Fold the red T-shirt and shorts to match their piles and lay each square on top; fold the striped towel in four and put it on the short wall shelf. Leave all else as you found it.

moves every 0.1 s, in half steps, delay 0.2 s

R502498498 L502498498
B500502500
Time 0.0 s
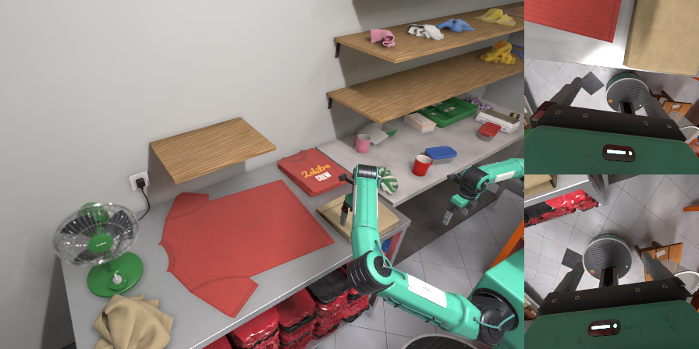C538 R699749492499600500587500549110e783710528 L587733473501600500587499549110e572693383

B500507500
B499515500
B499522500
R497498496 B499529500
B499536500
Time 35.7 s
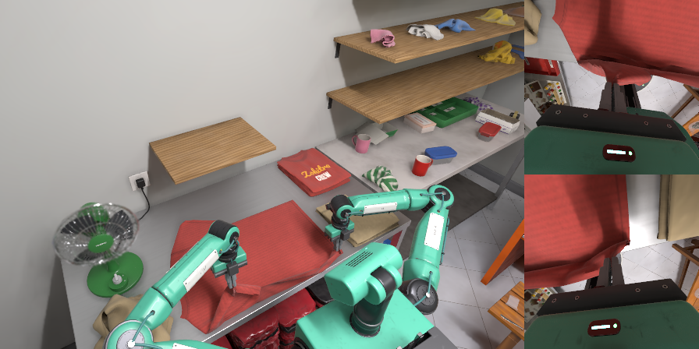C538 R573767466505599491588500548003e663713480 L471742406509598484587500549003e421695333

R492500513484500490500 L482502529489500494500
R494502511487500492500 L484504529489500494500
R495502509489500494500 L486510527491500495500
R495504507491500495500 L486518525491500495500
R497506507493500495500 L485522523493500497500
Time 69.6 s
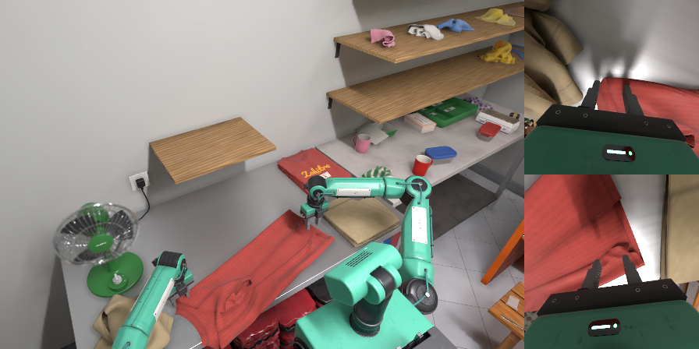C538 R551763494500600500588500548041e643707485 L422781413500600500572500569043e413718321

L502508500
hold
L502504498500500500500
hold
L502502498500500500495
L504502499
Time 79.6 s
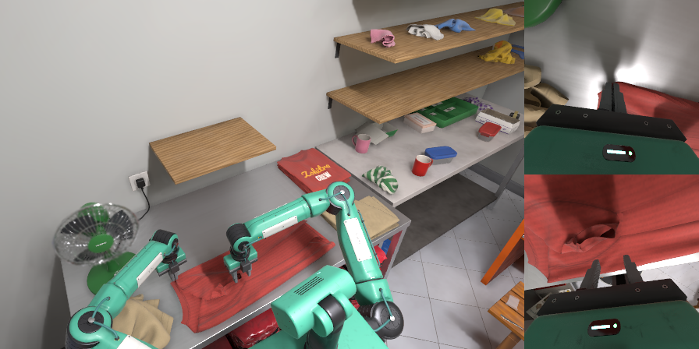C538 R475762423501600500585499553044e559694459 L411779437500600500579500562002e389709348

R432502428502498500500e410500456
R432504428502498500500e411504452
R432506430502498498500e412508447
R432508432502496498500e416512445
R437514437502496498500e422516444
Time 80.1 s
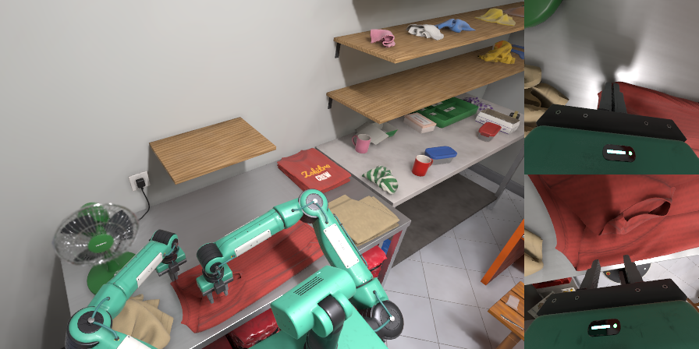C538 R455763404504600502584496554044e534694446 L411779436500600500579500562002e389709348

R447520446504498497500
R464528463
R480534479
R492540491
R497540494
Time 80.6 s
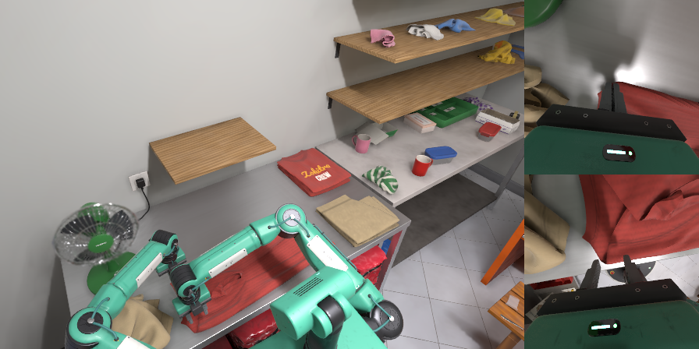C538 R442770391506600504583493555044e519698435 L411779436500600500578500562002e389709348

R499524496
R502506498
hold
hold
R502500500500500500504
R502506498
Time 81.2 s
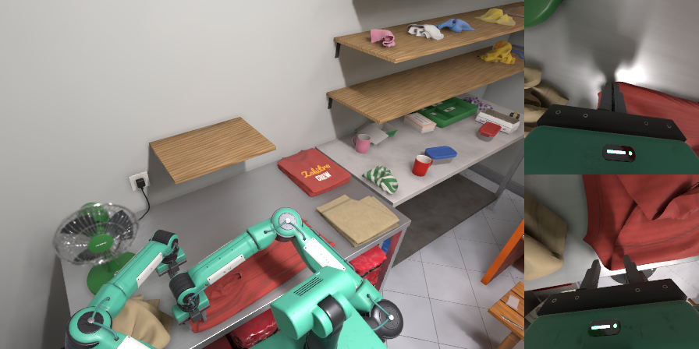C538 R442776391506600504583493555044e517701435 L411779436500600500578500562002e389709348

R501514494
R501516494
R501518494
R501518494
R501516494
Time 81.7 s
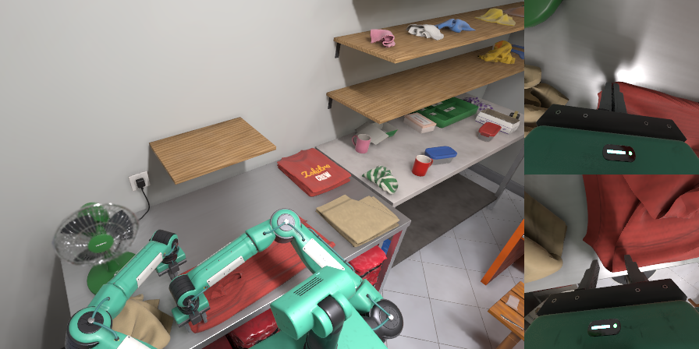C538 R441778390506600504583493555048e516702434 L411779436500600500579500562002e389709348

R501508496
hold
hold
R502502500
R502504500
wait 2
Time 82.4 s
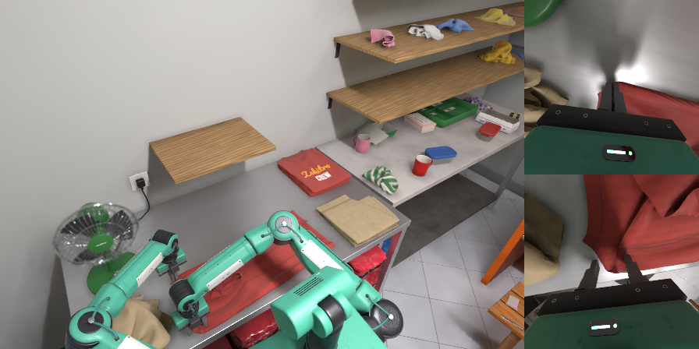C538 R441782389506600504583493555048e515704434 L411779436500600500579500562002e389709348

R504504499500500500494
R504504501500500500489
R506504501
R506504501498500500495
R507504503
R507504503500500502494
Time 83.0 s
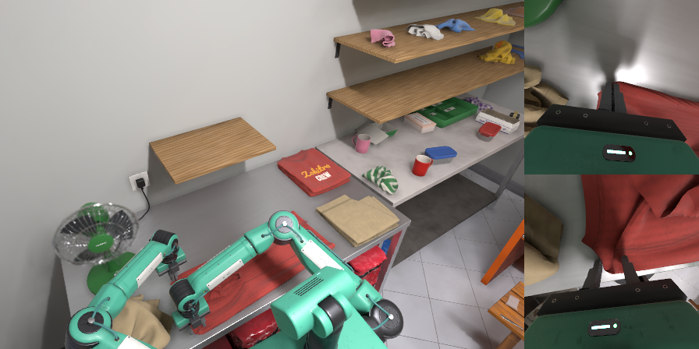C538 R442782389506600504583492555033e515704434 L411779436500600500579500562002e389709348

R507504503
R506504501500500500495
R507504503
R506504501500500500494
R506504501
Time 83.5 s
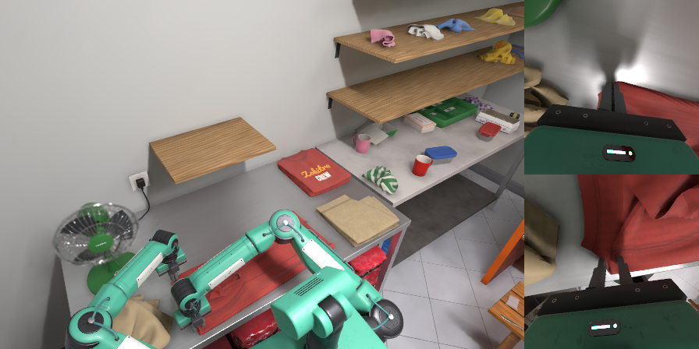C538 R442782390506600504583492555022e516704435 L411779436500600500579500562002e389709348

R506504501500500502494
R509504503
R509506503498500500495
hold
R506506501
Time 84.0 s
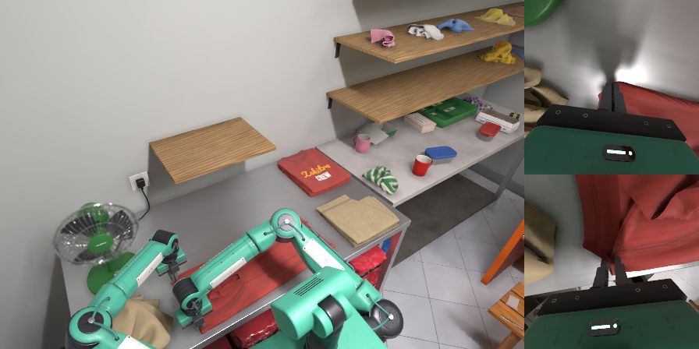C538 R444782391506600504583493555008e517704436 L411779436500600500579500562002e389709348

R507506503
R509506503
hold
hold
hold
